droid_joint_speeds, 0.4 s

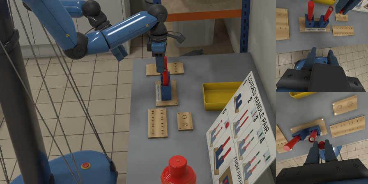R joints -23 16 89 0 -105 -151, 495 -42 170, 0 0 -100, -11 -99 0, 20. L joints -32 -29 127 0 -63 19, 339 55 179, 49 -30 -82, -27 -94 19, 36. Torso joints 785. Base. Camera 509 -1600 1075, -6 84 -54, 100 2 -8

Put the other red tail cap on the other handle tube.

[-0.10, 0.09, -0.09, 0.00, 0.01, -0.62, 1.00, -0.01, 0.00, 0.00, -0.01, 0.00, 0.01, 0.62, 0.000, 0.000, 0.000, 0.000]
